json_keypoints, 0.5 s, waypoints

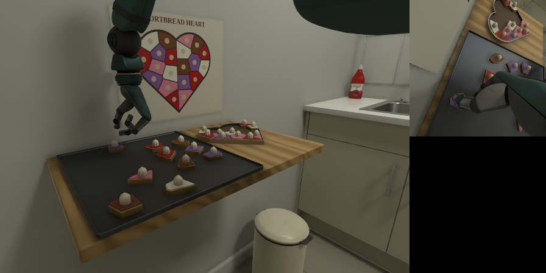R 611 136 56, 31 51 -80, -42 -68 -60, 0, tips 58 27 118, 20 44 118, 5 40 64. Base. Camera 26 406 234, 68 -68 -30, -71 -71 -1
{"arm": {"points": [574.7, 74.7, 151.9, 615.6, 143.1, 61.6, 607.2, 129.4, 49.7], "thumb": [57.7, 27.2, 118.0], "index": [20.1, 43.7, 118.1], "middle": [5.1, 40.0, 64.3]}, "base": [0.0, 0.0, 0.000]}

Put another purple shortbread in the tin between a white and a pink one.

{"arm": {"points": [585.2, 88.9, 141.8, 625.1, 158.5, 51.9, 617.2, 144.6, 39.9], "thumb": [57.4, 27.8, 118.0], "index": [20.1, 43.8, 118.1], "middle": [5.1, 40.1, 64.3]}, "base": [0.2, 0.0, 0.000]}
